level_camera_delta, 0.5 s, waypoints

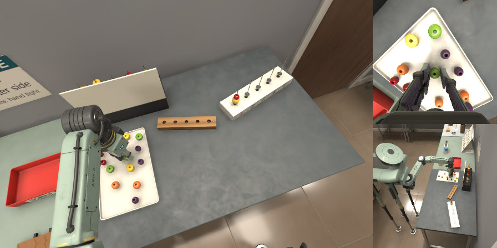R -269 594 210, 0 100 0, 93 0 -37, 24. Base. Camera 1486, -8 88 48, 100 10 0

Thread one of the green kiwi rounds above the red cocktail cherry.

R576447537499513500497 B500500500
